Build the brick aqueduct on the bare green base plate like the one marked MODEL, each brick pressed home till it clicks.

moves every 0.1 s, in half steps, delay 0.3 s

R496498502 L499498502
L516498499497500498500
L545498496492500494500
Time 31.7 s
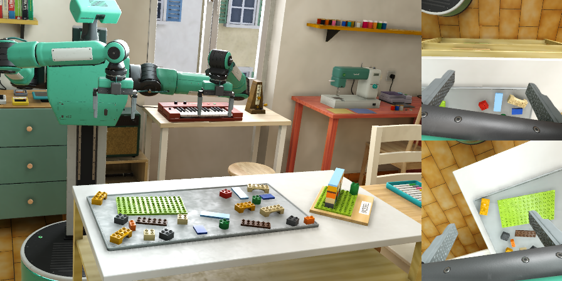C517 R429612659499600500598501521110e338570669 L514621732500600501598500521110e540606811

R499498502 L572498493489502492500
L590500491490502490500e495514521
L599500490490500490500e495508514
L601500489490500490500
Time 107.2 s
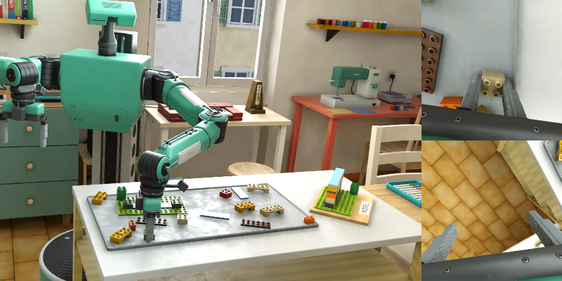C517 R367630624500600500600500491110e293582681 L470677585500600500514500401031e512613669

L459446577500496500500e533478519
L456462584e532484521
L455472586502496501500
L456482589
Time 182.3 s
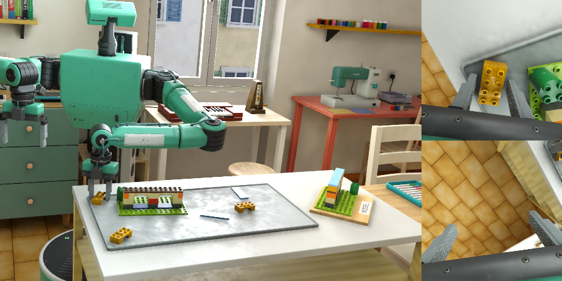C517 R367630624500600500600500491110e293582681 L423678642501600500599499486046e511621671

L500500503500500500460
L499498502500500500469
hold
hold
hold
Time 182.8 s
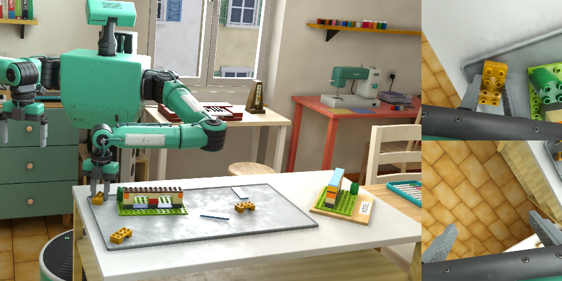C517 R367630624500600500600500491110e293582681 L423678642500600500599500486031e511621671

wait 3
L500488503
L500474503500502500500
L502460501500514500500
L506452499500528500500
L511450498501536498500
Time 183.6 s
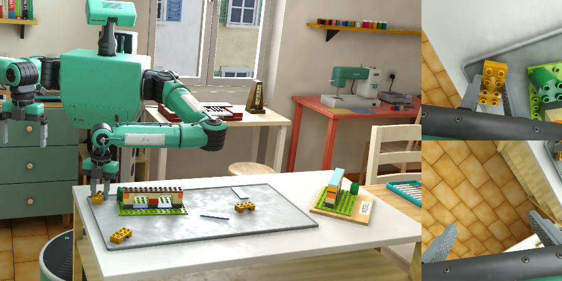C517 R367630624500600500600500491110e293582681 L423676642500600500599500485031e512620671

L516450495500536500500
L522454494500536500500
L527456493498536499500
L529460491498536499500e515472506
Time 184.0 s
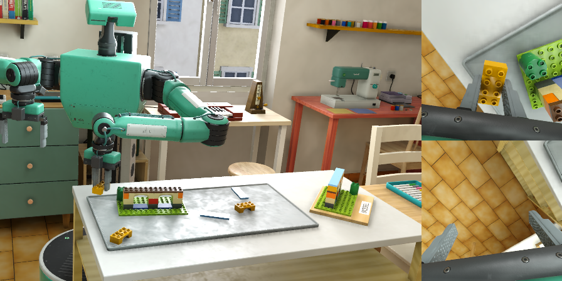C517 R367630624500600500600500491110e293582681 L425666641500600500593500463031e513615671

L533462489500536500500
L537466490500536500500
L540470489500536500500
L541474488500536500500
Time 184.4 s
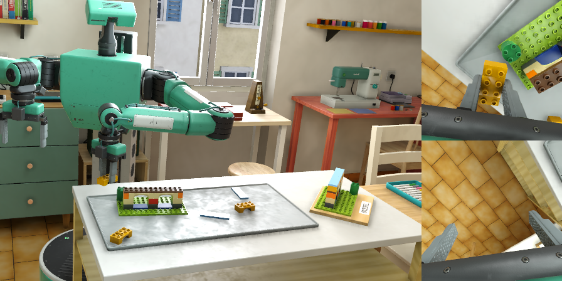C517 R367630624500600500600500491110e293582681 L431658639500600500580500440031e518609673

L542476486500536497500
L542482486500536497500
L544486487500536500500
L545496486500536500500
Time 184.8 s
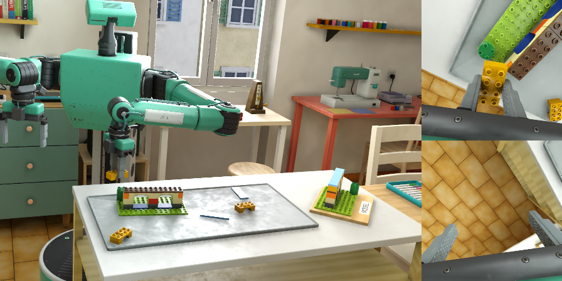C517 R367630624500600500600500491110e293582681 L440652636501600500561500421031e523607676

L545504486500536500500
L533518489500536500500
L519526494498534499500
L507526500498522499500e505504504
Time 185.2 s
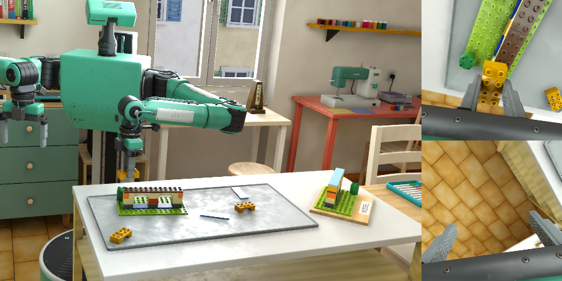C517 R367630624500600500600500491110e293582681 L449652632501600500538500408031e528607680

Re504500498 L502520501
L499510502
hold
L498502503
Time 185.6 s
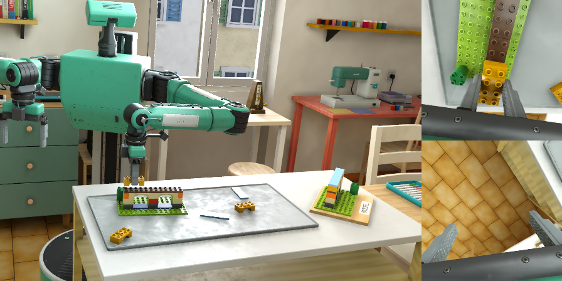C517 R367630624500600500600500491110e293583681 L452657631501600500523500403031e530607682

hold
hold
hold
L500502503502502501500
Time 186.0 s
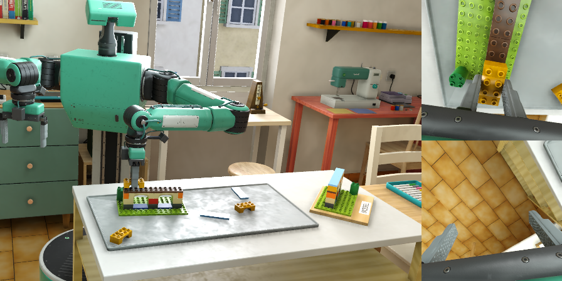C517 R367630624500600500600500491110e293582681 L452658631501600500523500403031e530607682

L502506501
L500508500
L500506500
L499504502
hold
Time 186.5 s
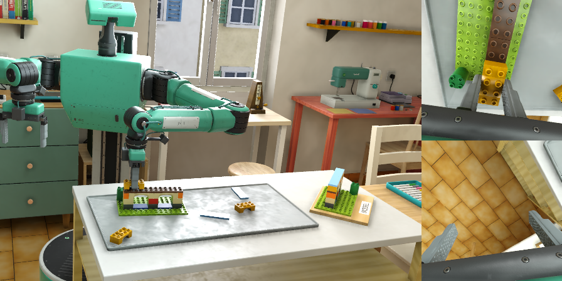C517 R367630624500600500600500491110e293582681 L452659631500600501522501402031e530608682

hold
L499508502
L499516502
L499520502
L499518502
